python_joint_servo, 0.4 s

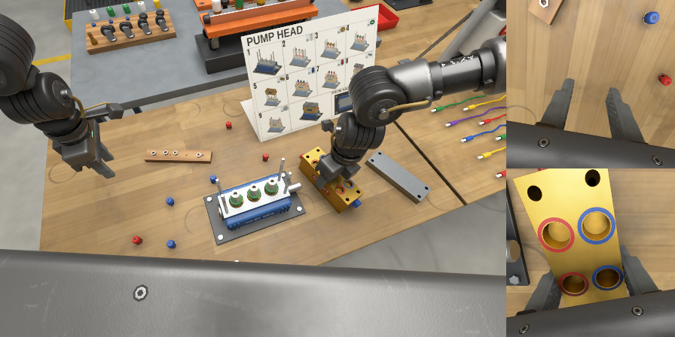R joints 94 26 -120 118 -63 -10 -37, 425 -190 42, 0 1 -100, 60 -80 0, 58. L joints 113 56 -123 133 -72 0 -83, 383 359 140, 0 0 -100, -92 -39 0, 39. Torso joints 741. Base. Head 3 60. Camera 117 3 620, 50 2 -87, 5 -100 0
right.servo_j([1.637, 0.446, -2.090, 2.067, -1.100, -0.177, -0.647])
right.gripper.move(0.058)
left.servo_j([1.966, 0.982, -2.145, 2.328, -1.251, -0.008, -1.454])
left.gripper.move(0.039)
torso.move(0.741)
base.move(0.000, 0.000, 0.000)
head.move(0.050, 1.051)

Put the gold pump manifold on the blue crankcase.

right.servo_j([1.700, 0.455, -2.061, 2.123, -1.135, -0.129, -0.599])
right.gripper.move(0.048)
left.servo_j([1.968, 0.988, -2.146, 2.336, -1.252, -0.011, -1.452])
left.gripper.move(0.038)
base.move(0.000, 0.000, 0.001)
